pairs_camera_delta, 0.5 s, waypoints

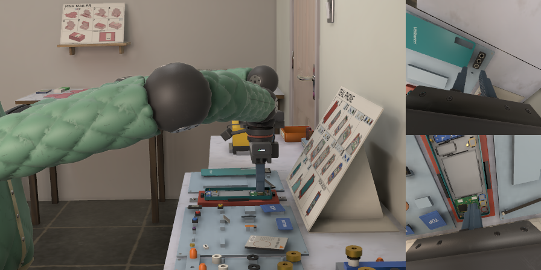R 145 130 1511, 2 98 19, 2 -19 98, 0. L 176 53 1723, 3 99 14, 99 -5 16, 28. Camera 1269, -3 -98 -19

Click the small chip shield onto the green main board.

R: position x=+0 y=+13 z=+2 grip=+1 | L: position x=-1 y=-1 z=+0
